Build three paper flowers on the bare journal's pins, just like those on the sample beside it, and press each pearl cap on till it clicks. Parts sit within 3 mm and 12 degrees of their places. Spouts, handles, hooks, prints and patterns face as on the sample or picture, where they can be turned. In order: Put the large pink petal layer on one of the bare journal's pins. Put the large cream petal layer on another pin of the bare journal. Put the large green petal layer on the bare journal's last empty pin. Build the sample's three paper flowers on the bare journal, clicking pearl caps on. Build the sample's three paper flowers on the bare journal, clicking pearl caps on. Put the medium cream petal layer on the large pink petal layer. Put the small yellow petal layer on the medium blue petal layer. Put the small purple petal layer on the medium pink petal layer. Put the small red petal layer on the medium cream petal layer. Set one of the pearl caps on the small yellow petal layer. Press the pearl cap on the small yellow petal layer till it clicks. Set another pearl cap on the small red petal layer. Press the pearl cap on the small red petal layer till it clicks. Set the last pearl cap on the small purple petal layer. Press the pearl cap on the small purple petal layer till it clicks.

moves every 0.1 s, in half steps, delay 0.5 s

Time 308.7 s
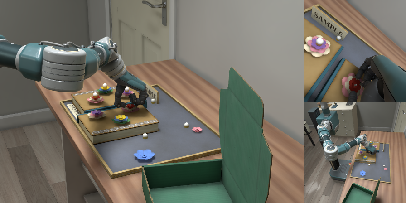C523 R483658612492600498590508543016t517525606i517569607m506543575r490541566l478539560e450592522

R535504404501500492500t500503500i500498500m500501500r500499500l501500500
R536516402501500492500t500505499i500495499m500500499r500500499l500500499e444500434
R532528411501500492500t500497502i500502502m500500502r500500501l500500501e451500448
R527538429501502494500t500500499i500497500m500500501r500501500
R516538454t500498501i500502501r500500501
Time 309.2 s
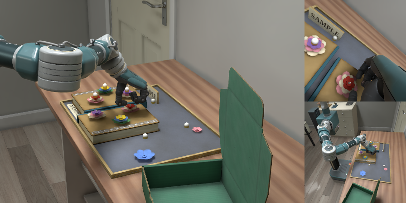C523 R484655608493600499590507542014t517526606i517567607m506543574r490541566l478539560e448591518

R508526477
R501514494
R499506497
Rt500499500
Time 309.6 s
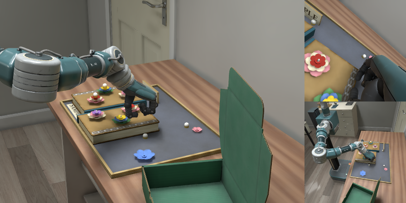C523 R493658589498600500591502542007t517531605i518563606m506543573r490540565l479539559e437591505

hold
hold
R497508503
R497518503
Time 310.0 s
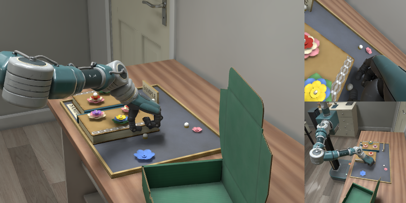C523 R495664582499600500591501542009t517530606i518565607m506544574r490540566l479539560e435592502

R497526501
R499524502
R498516504
hold
R497500501
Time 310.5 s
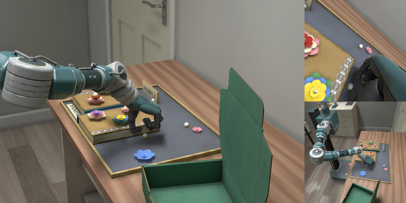C523 R495665582499600500591501541010t517529606i518565607m506544574r490540566l479539560e435593502

hold
Rt500505500i500496500
hold
Ri500495500
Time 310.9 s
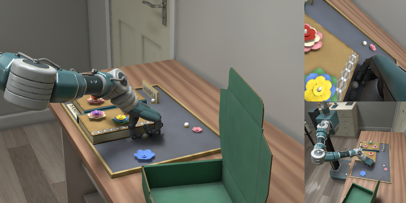C523 R495670583499600500591501542010t517529606i518565607m506544574r490540566l479539560e436594503

Ri500495500
Rt500501500
Rt500497500i500499500
Rt500501498i500498498m500500499r500500499l500500499
Rt501504497i501495497m500500497r500500497l500500497
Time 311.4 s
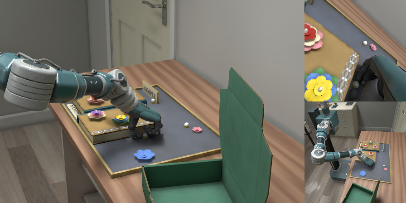C523 R495670583499600500591501541006t517532606i518562608m506544574r490540566l479539560e436594503

Rt501507497i501494497
Rt501505498m500500497r500500497l501500497
R497496501t500507498i501492497m500500497r500500497l501501498
R497490501m500500497l501501498
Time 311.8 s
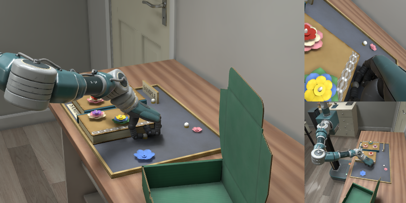C523 R495670583499600500591501541003t517533607i518559608m506543574r490540566l479539560e436594503

R497482501t501507497m500500497r500500497l500500498
R497472501m500500497r500500497l500500498
R497466501
R497466501m500500497r500501497l500501498
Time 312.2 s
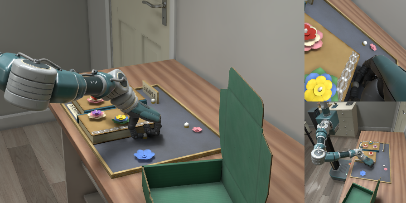C523 R495670582499600500591501541002t518534606i518558607m506544571r490540563l479539557e436594503

R497474501
hold
Rm500501498r499501499l500501499
hold
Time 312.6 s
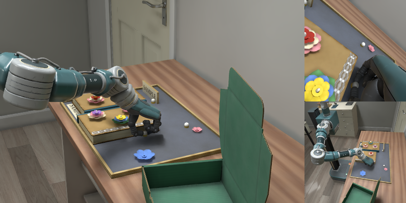C523 R495667582499600500591501541002t517534606i518558608m506544567r491540560l479540554e435593503

hold
Rr500501499
R495498502
R486492507501500498500
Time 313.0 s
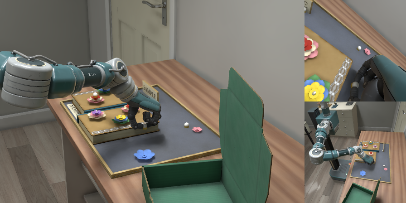C523 R495662582499600500591500541002t517534606i518558608m506544564r491541557l479541552e434592502

R474482515
R454470526500500496500
R439460535
R434460537502500496500
R439466535502500496500
R455480524502500496500
